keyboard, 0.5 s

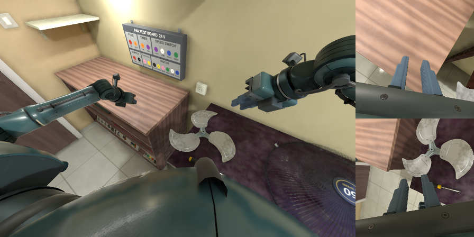R 198 258 287, -30 83 47, 93 37 -7, 24. L -250 435 506, 12 79 60, 98 -1 -20, 23. Base. Head 12 49. Camera 1394, 0 75 66, 100 0 0

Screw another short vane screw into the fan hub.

B -3 -28 -9.4
